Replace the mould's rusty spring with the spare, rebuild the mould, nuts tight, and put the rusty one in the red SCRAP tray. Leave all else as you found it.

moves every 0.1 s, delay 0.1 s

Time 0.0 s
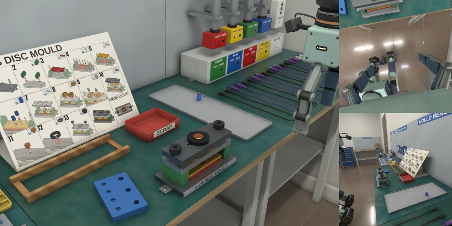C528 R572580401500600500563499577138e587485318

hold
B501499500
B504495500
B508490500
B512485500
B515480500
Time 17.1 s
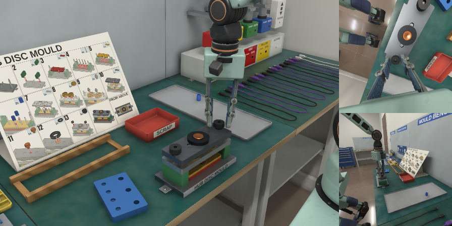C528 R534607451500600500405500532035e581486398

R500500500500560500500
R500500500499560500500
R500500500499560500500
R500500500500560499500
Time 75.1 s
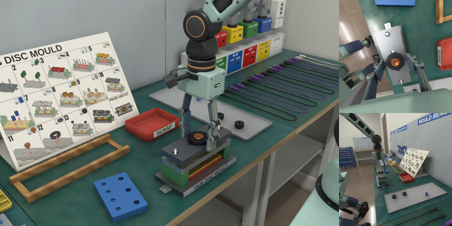C528 R519612437500600500430500571070e575487398

hold
R500497500
R500491500
R500484500
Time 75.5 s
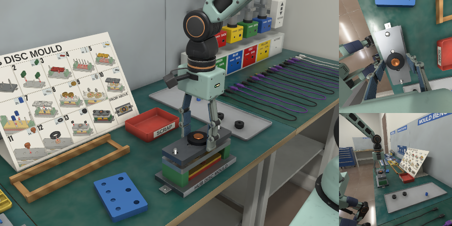C528 R519612437500600500430500571070e575487398

R500476500
R500472500
R500468500
R492471500500504501500
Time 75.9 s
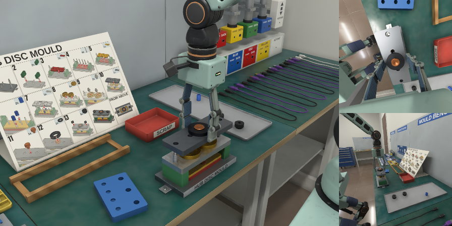C528 R519604437501600500430500571070e578486394

R480480497500511500500
R465490495500517500500
R452496493500523500500
R446500492500526501500
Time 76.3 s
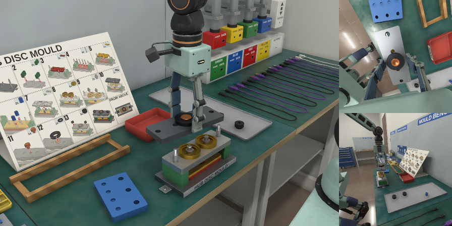C528 R505598435501600500450500587070e573488397

R445503491500526501500
R445504492500526501500
R445506492500526501500
R445507492500527501500
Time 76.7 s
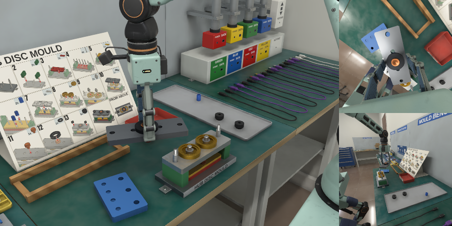C528 R481602432502600500488500599070e555495405

R445507491501527501500
R446508492501526501500
R445510492500526502500
R447512493500526502500
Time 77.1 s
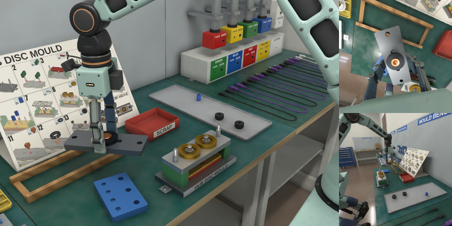C528 R457609428502600500529500596070e535508407

R447513493501527502500
R449516493501526502500
R453519493501525502500
R464519495500520501500
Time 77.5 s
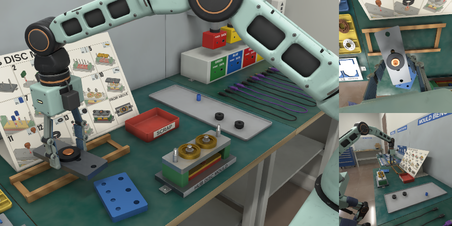C528 R438617425501600500560499580070e522521405

R477517498500511501500
R490511501
R497504502
R499498501500500502500
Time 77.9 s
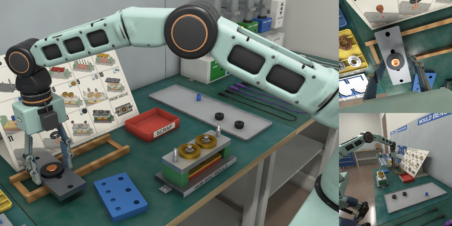C528 R429627424501600500571499570070e512537404

R501497500
R501497500
R501497500500500500500
hold
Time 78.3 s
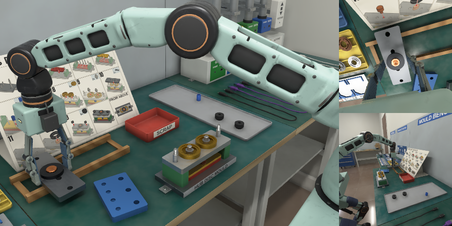C528 R429627424500600500571500570070e512537404

hold
R501502500500500500512
hold
hold
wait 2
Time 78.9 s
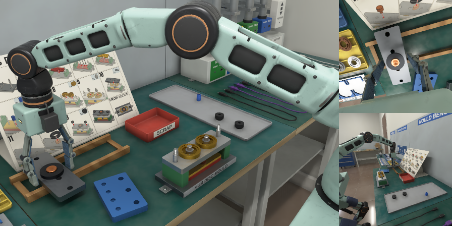C528 R429627424500600500571500570082e512537404

hold
R500491500
R502480500500499500504
R509467501500492500500
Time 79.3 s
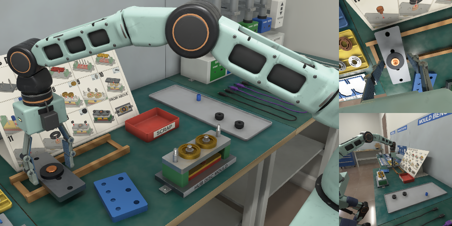C528 R429625424500600500571500570082e512537404

R518460503500484500500
R532456506500479500500
R545458507500476500500
R553462507500474500500
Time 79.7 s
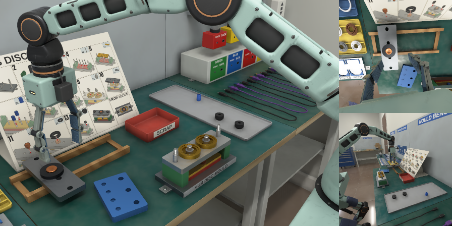C528 R439608426500600500551500586086e520523404

R557467508499474499500
R559472509499474499500
R561477509500475499500
R563482509500475499500
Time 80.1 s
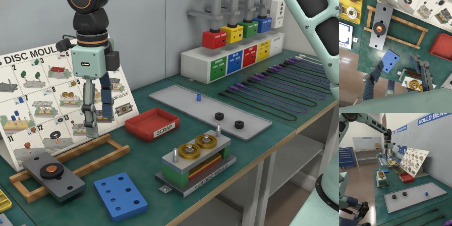C528 R464594429499600500515500599086e542502405

R564487509500474499500
R565494510499474499500
R563501509499475499500
R561513509500475499500
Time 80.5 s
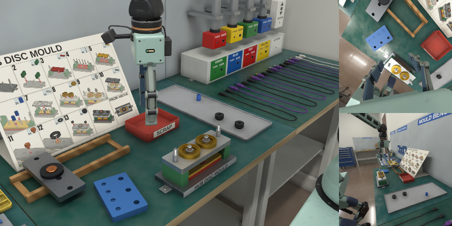C528 R495590433499600500472500596086e569488398

R558524509500475499500
R548538508500475499500
R534546505500477499500
R521544503500481499500
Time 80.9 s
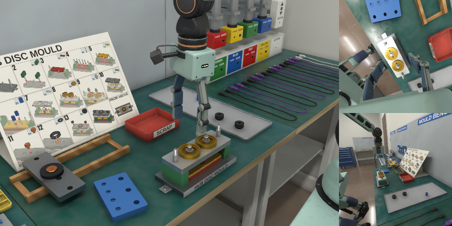C528 R516605436499600500439500579086e576486395

R511535502501487499500
R504523501501494499500
R501514500
R500508500500500500500
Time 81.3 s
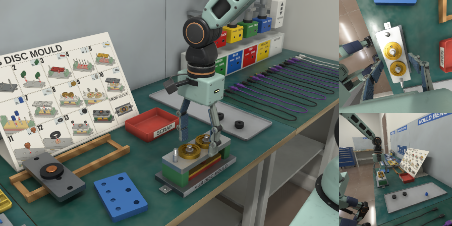C528 R519617437500600500430500571086e572488400

R500505500
R500503500
hold
hold
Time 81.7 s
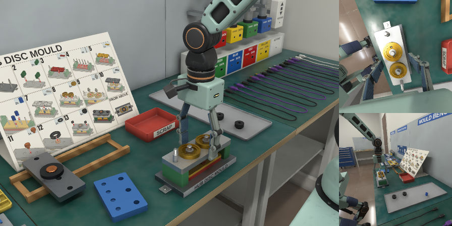C528 R519618437500600500430500571086e572488401

hold
R500499500500500500474
hold
hold
hold
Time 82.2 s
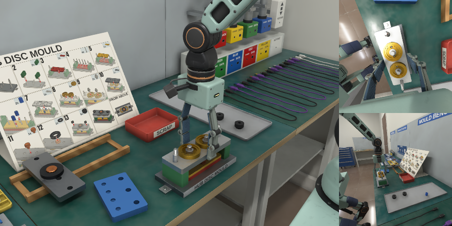C528 R519618437500600500430500571070e572488401

hold
hold
R500497500
R500491500
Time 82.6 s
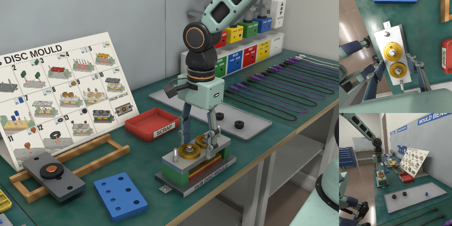C528 R519618437500600500430500571069e572488401

R500482500
R500475500
R500470500
R499471500
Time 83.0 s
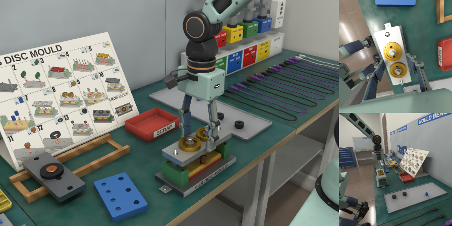C528 R519610437500600500430500571069e576487396

R499473500
R500475500
R493480503500506500500
R481492508500516500500
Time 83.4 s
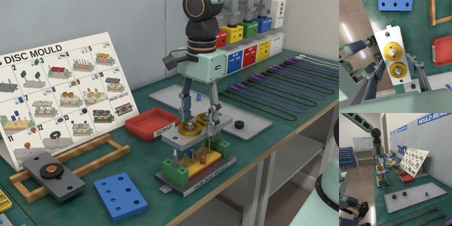C528 R518600437500600500433500574069e579486393

R466505514500527500500
R455514518500536500500
R450519519500541500500
R448521520501543501500
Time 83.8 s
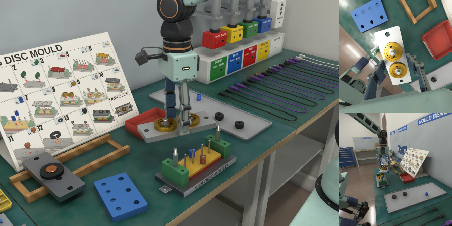C528 R503605443501600499469501595069e569489402

R449522520501543501500
R449522520501544501500
R450523520501543501500
R452522519501541501500
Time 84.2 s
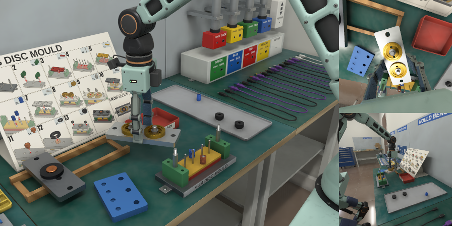C528 R478617453501600499541500591069e543505414

R459519517501534501500
R471514512501521501500
R484509507501510501500
R494505503
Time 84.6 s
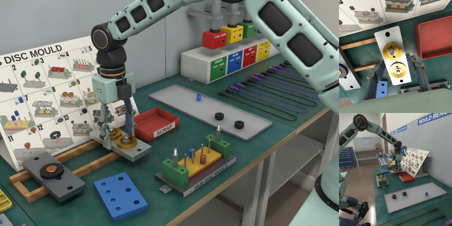C528 R464626459501600500571499571069e531517417

R499502501500501501500
R500500500
hold
hold
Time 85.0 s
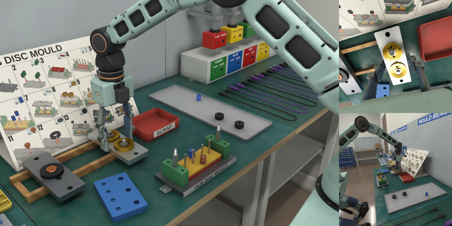C528 R464627459500600500571500570069e531518418

R501502500500500500512
hold
hold
hold
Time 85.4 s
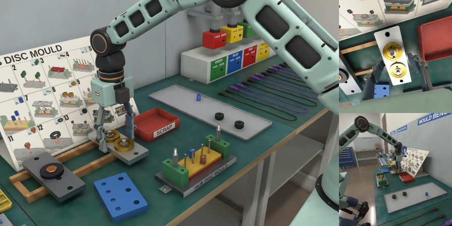C528 R464627459500600500571500570082e531518418

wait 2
R500492500
R500482500
R499473500
R502471499500500500460
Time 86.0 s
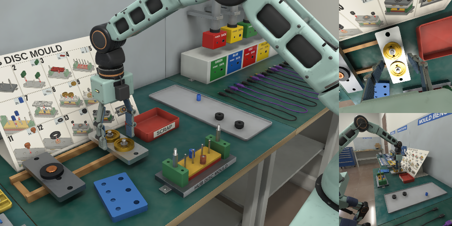C528 R464624459500600500571500570082e532516417

R512476494500500500460
R524483489500500500460
R538489484500500500460
R548492480500500499464
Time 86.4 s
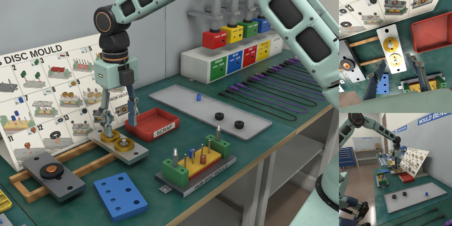C528 R471613456500600500571500570058e541505412

R553493477
R554494476
R554495476
R555496476
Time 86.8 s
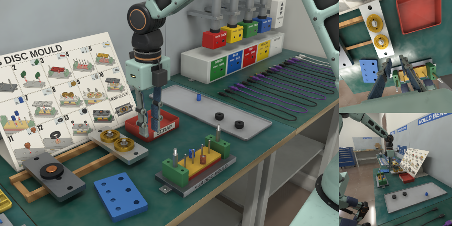C528 R491611447500600501571500570028e554496405

R554498476
R551501477
R541504482
R530507487
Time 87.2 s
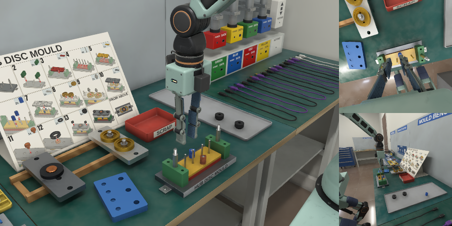C528 R514610436500600501571500570028e571487395

R517515493499500499500
R505521498
R500520500
R499514500
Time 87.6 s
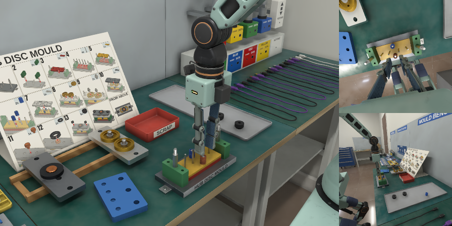C528 R523617433500600500571500570028e573487394

R500508500
R499505500
R500502500
hold
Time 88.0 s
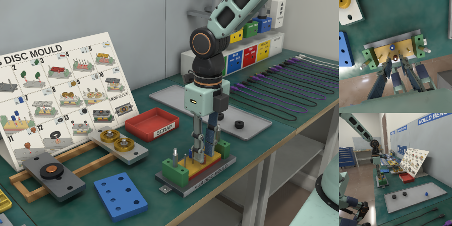C528 R522620433500600500571500570028e571488396

hold
R500500500500500500479
hold
hold
hold
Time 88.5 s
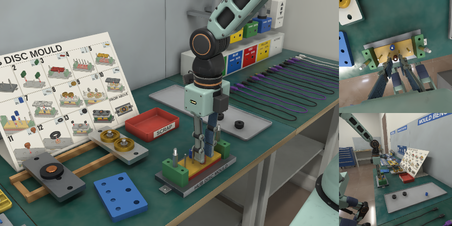C528 R522621433500600500571500570016e571488396

hold
hold
R500496500
R500490500
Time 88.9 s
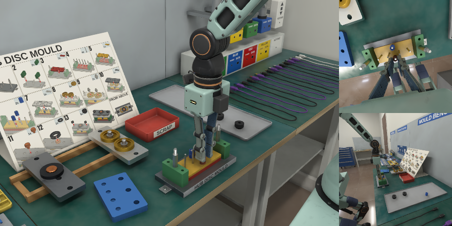C528 R522621433500600500571500570015e571488396

R500483500
R500478500
R499472501
R499466502
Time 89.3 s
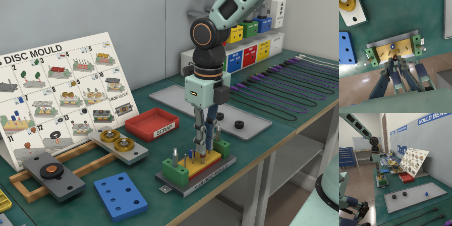C528 R522612433500600500571500570015e577486391

R496459507
R491454515
R484461525
R478475536
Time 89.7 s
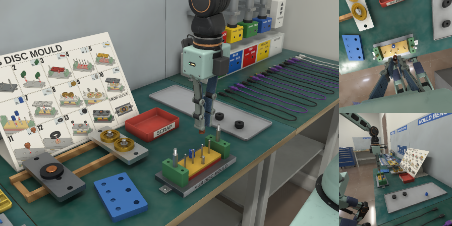C528 R520594437500600500571500570015e580485389

R474494545
R471510550
R470522550
R472529548
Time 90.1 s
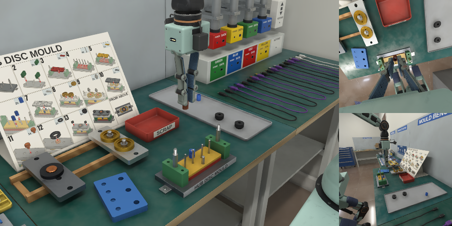C528 R510592454501600499571500570015e569489399

R473533546
R473537545
R474539543
R476541541
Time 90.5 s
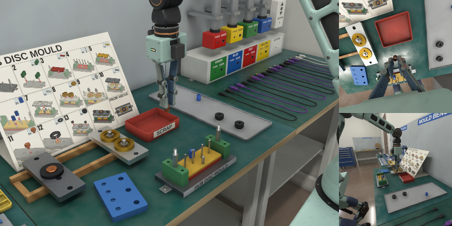C528 R497607476501600499571500570015e549504420

R479538536
R483532528
R489525518
R495521508
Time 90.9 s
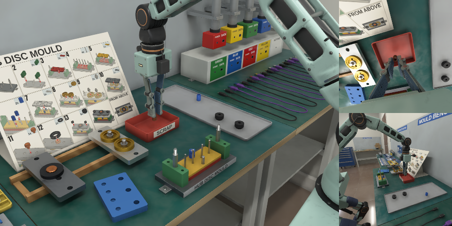C528 R489622490501600499571500570015e541518431

R499515502
R500509499
R500505500
hold
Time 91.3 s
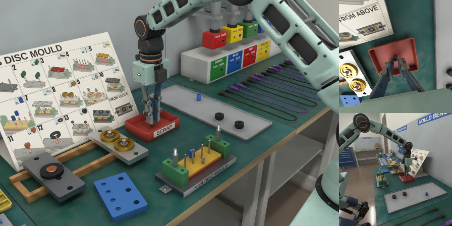C528 R488627491500600500571500570015e540520432

hold
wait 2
R501501500500500500513
hold
R500500500
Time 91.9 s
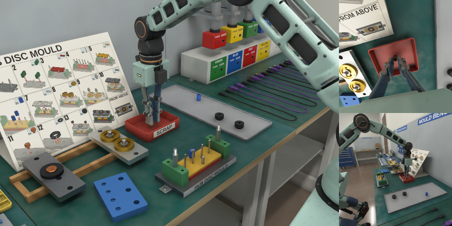C528 R488628491500600500571500570018e540520432

hold
hold
hold
R500491500
R501483502500500500504
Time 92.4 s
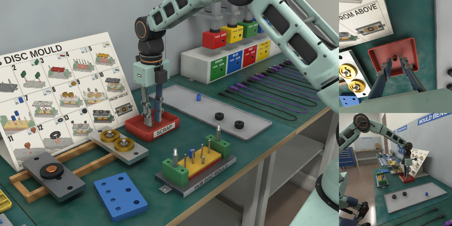C528 R488627491500600500571500570028e540519431

R510482513
R521489526
R532493540
R539496548
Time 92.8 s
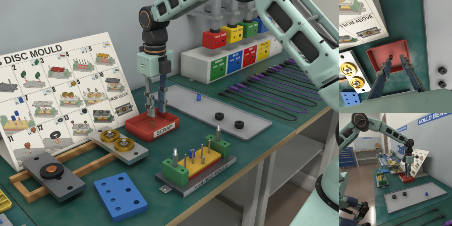C528 R493621497500600500571500570032e543518433

R542498552
R543499554
R542500553
R541502551
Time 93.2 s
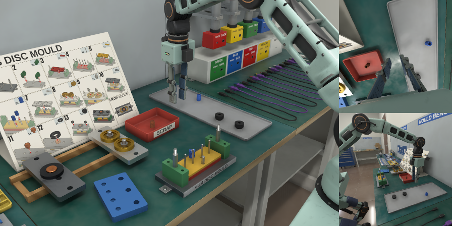C528 R513620522500600499571500570032e552528449

R535503543
R526503533
R517503522
R510503514501500500500
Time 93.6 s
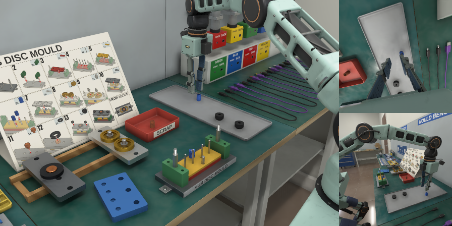C528 R526620537500600499571500570032e557538457

R504504506
R501504502
R500503500
hold
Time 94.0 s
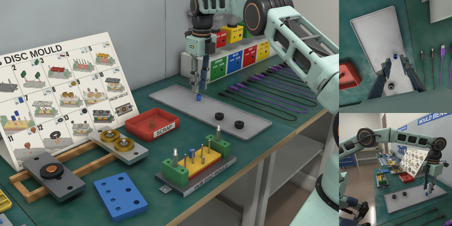C528 R529622541500600500571500570032e558542459

hold
hold
R500506500500500500497
R500511499
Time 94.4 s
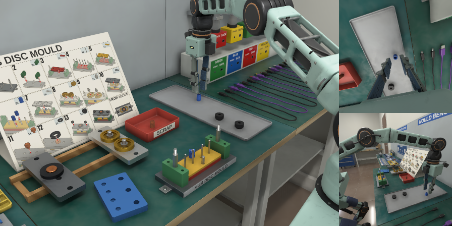C528 R528622541500600500571500570032e558542459

R500513499
R500510499
R500506499
hold
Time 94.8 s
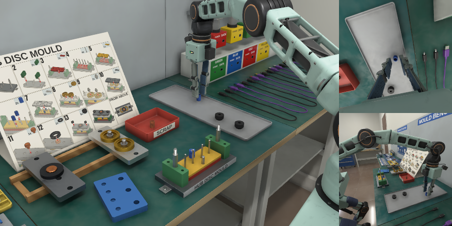C528 R528627541500600500571500570029e558543459

R500500500
R500500500500500500479
hold
hold
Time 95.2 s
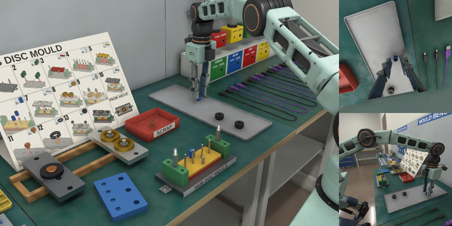C528 R528628540500600500571500570022e558543459

hold
hold
hold
hold
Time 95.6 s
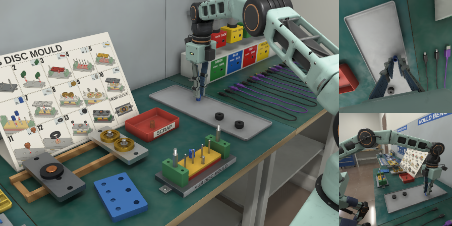C528 R528628540500600500571500570015e558543459

hold
R500491500
R500483498
R499478487
R498478473
